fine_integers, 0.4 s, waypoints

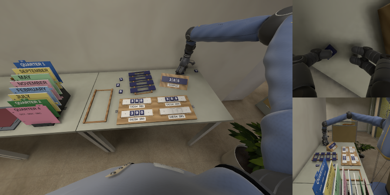R 945 -339 11, -2 3 -100, -73 68 3, 47, tips 0 -36 158, 15 35 161, -15 34 160. Base. Head 1 50. Camera 134 -4 606, 64 1 -76, 1 -100 0
94472,-33904,1146,12515,-28769,-464,4711,0,-3553,15813,1517,3452,16064,-1517,3364,16032,0,0,0,107,8662

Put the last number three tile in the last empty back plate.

94292,-33992,2055,12598,-28617,-576,4801,0,-3659,16010,1517,3462,16056,-1517,3375,16024,0,5,3,100,8659
